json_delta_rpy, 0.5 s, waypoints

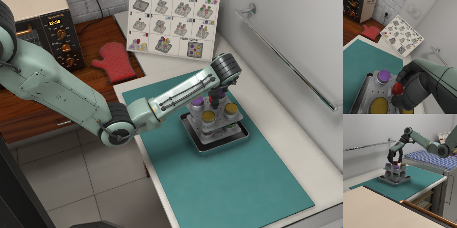R 601 241 977, 1 -1 -100, 14 99 0, 42, tips 19 26 149, 31 86 150, 8 87 150, -13 49 79. Camera 385 -657 1866, 5 69 -72, 99 -13 -6

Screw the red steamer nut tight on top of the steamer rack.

{"arm": {"position": {"x": 0.7, "y": -0.7, "z": 0.8}, "rotation": {"roll": 0.3, "pitch": 0.8, "yaw": 36.7}, "grip": 0.22, "thumb": {"thumb_x": 0.0, "thumb_y": 10.5, "thumb_z": 0.0}, "index": {"index_x": 0.0, "index_y": -8.0, "index_z": 0.2}, "middle": {"middle_x": 0.0, "middle_y": -9.4, "middle_z": 0.0}, "ring": {"ring_x": 0.0, "ring_y": 0.0, "ring_z": -0.8}}}
